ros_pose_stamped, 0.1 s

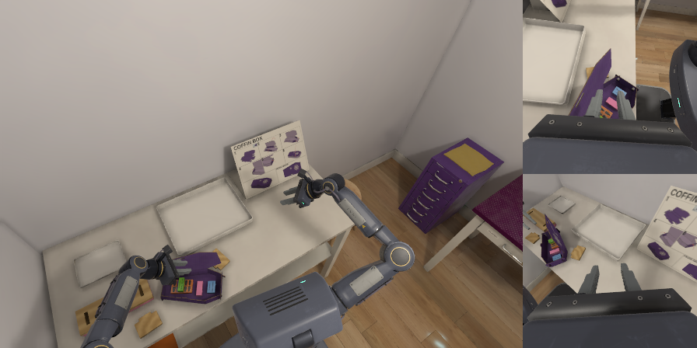R 471 -341 325, 54 48 -69, 67 -74 0, 40. L 450 113 200, 3 -67 -74, -100 -5 1, 26. Base. Camera -94 131 1319, 55 -34 -76, -50 -87 3
right_pose: {position: {x: 0.4714, y: -0.3407, z: 0.3251}, orientation: {x: -0.858, y: -0.329, z: -0.367, w: 0.140}}
right_gripper: {position: 0.0400}
left_pose: {position: {x: 0.4503, y: 0.1125, z: 0.2004}, orientation: {x: 0.676, y: -0.642, z: 0.258, w: 0.252}}
left_gripper: {position: 0.0260}
base: {forward: 0.0000, left: 0.0000, turn_left: 0.000}

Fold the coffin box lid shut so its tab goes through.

right_pose: {position: {x: 0.4716, y: -0.3408, z: 0.3249}, orientation: {x: -0.858, y: -0.329, z: -0.367, w: 0.141}}
left_pose: {position: {x: 0.4663, y: 0.0761, z: 0.2217}, orientation: {x: 0.589, y: -0.723, z: 0.218, w: 0.288}}
